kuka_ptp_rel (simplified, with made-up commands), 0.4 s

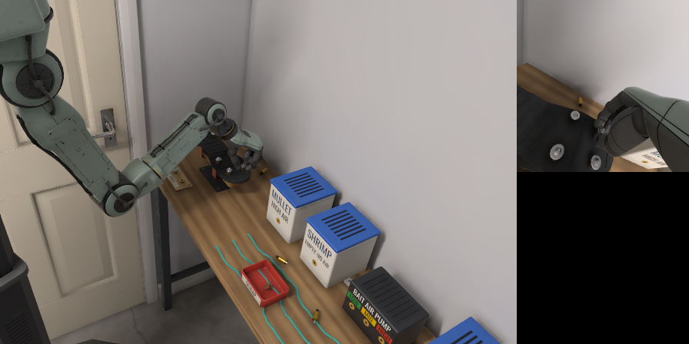R joints 8 15 103 -13 -83 20, 656 -108 119, 0 1 -100, 86 -51 0, 9, tips 20 42 148, 31 70 150, 8 70 150, -14 52 67. Torso joints 749. Base. Camera -297 -788 1014, 66 43 -62, 60 -79 9

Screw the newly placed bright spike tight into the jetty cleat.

PTP_REL {A1 -6.88, A2 5.72, A3 -8.62, A4 -18.53, A5 -12.53, A6 33.86}
GRIP(0.0)
